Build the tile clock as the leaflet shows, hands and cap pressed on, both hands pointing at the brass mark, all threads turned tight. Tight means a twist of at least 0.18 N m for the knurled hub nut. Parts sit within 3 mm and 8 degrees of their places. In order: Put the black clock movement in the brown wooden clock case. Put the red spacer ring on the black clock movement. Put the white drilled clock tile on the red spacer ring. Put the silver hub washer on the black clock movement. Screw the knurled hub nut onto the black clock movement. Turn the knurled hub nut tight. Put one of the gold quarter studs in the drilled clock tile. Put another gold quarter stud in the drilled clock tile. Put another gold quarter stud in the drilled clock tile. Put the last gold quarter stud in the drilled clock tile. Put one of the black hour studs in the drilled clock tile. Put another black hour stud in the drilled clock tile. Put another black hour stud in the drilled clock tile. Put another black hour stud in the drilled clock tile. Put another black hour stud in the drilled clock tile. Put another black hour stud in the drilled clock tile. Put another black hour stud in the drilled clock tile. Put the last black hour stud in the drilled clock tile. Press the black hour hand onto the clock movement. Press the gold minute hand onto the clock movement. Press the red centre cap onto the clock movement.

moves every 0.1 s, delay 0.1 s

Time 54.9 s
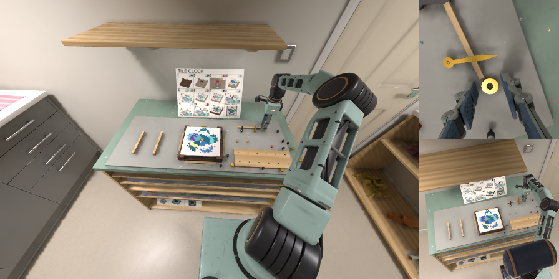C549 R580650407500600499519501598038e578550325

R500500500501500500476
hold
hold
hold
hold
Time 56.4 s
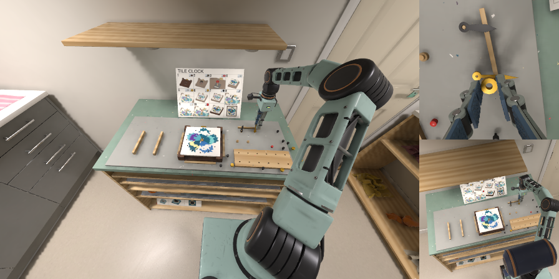C549 R565641402501600500494500600024e574540320

R437490479500470501500e489486494
R437490479500469501500
R437491479499470501500
R437491479499470500500
R437491479499470500500
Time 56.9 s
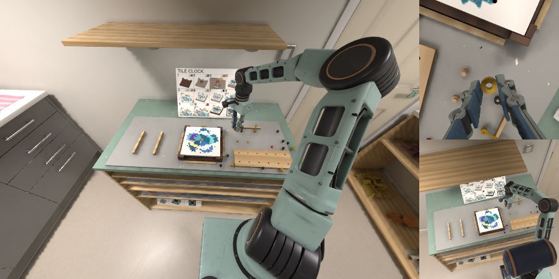C549 R531636390500600501441500581024e566531317

R437491479499470501500
R438491479499470501500
R444492481500473501500e483502508
R451493483500477501500e485504509
R466495488500484501500
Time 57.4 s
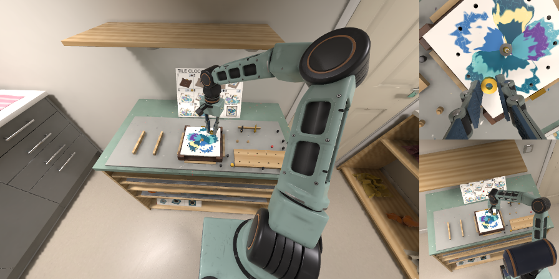C549 R497631378500600500407500537024e555529320

R479497493500490501500
R491499497
hold
R500500500500500500500
hold
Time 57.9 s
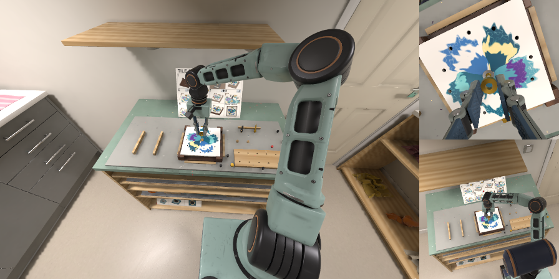C549 R487630374500600500402500520024e551530322

hold
R500505500
R501512500
R501517500
R500517500
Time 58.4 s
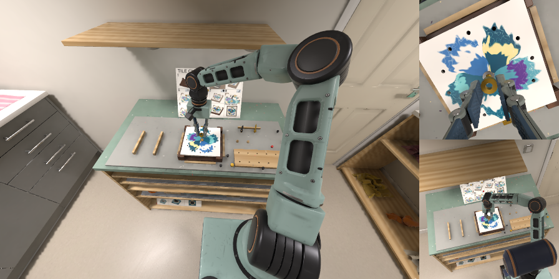C549 R487632374500600500402500520024e551531323

R500514500
R500510500
R500506500
R500502500
hold
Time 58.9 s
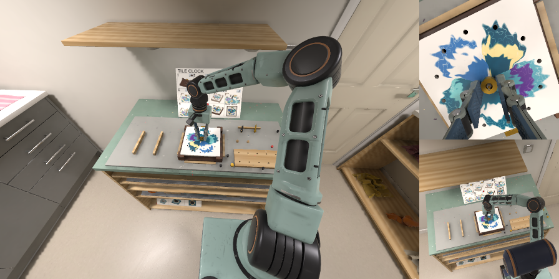C549 R487639374500600500402500520024e550533325

hold
hold
R500500500500524500500
R500500500500548500500
R500500500500557500500
R500500500500558500500e485489492
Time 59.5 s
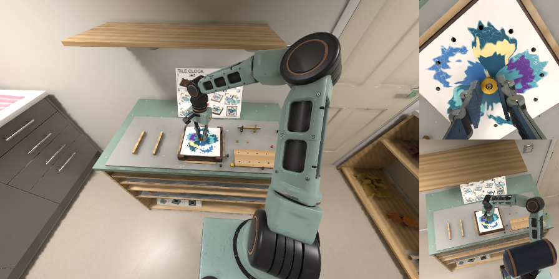C549 R487639374500600500415500553024e547531323

R500500499500558499500
R500500499500557499500
R500500500501557499500
R500500500501557500500
R500500500501558500500
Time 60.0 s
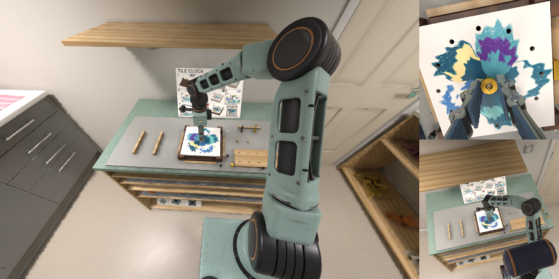C549 R487639374500600500507500600024e538525318

R500500500500558499500
R500500500500557499500e486495495
R500500500501558499500
R501500500501557499500
R501500500501557499500
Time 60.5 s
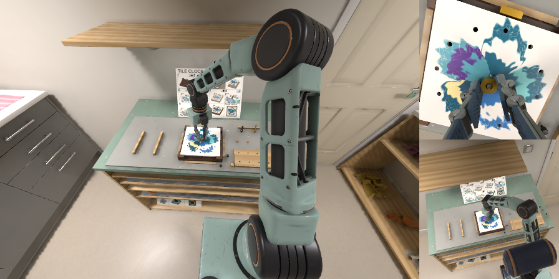C549 R486639374500600500592500539024e529522315

R501500500501557499500
R500500500501557499500
R500500500501558499500
R500500500500558499500
R501500500500557499500
